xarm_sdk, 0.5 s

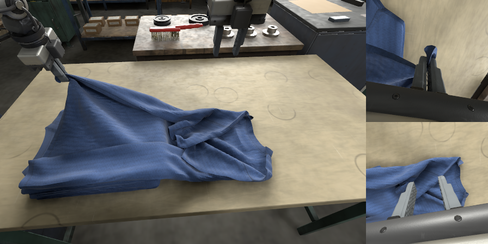R 536 -107 1052, 17 1 -99, 8 -100 1, 39. L 572 365 950, 20 1 -98, 98 8 20, 4. Base. Head 0 49. Camera 118 0 1255, 66 0 -75, 0 -100 0
right.set_servo_cartesian([535.7, -106.7, 1052.0, 179.6, -9.8, 4.5])
right.set_gripper_position(300)
left.set_servo_cartesian([571.6, 365.0, 950.2, 168.7, 0.2, 94.6])
left.set_gripper_position(31)
base.move(0.0, 0.0, 0.0)
head.move(0.0, 48.7)

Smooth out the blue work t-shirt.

left.set_servo_cartesian([577.5, 365.7, 950.4, 168.3, 0.4, 94.6])
left.set_gripper_position(19)
